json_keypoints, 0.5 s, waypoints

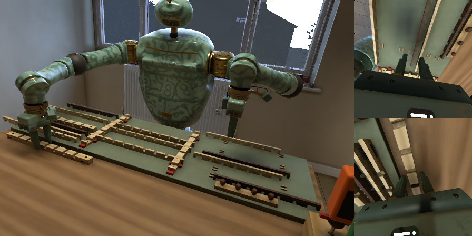R 691 -250 796, 0 0 -100, 100 0 0, 36. L 479 365 905, 0 0 -100, 100 0 0, 30. Base. Camera 1196 416 1231, -87 -30 -39, -36 93 8
{"right": {"points": [691.4, -249.9, 916.2, 663.6, -249.6, 796.2, 719.4, -249.7, 796.2]}, "left": {"points": [479.1, 365.0, 1025.1, 504.1, 365.1, 905.0, 453.8, 365.0, 905.1]}, "base": [0.0, 0.0, 0.000]}

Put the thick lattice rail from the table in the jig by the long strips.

{"right": {"points": [691.1, -250.0, 912.4, 681.0, -249.6, 792.4, 701.0, -249.8, 792.4]}, "left": {"points": [479.1, 365.1, 1025.0, 504.1, 365.1, 905.0, 453.8, 365.1, 905.1]}, "base": [-0.1, 0.1, 0.000]}
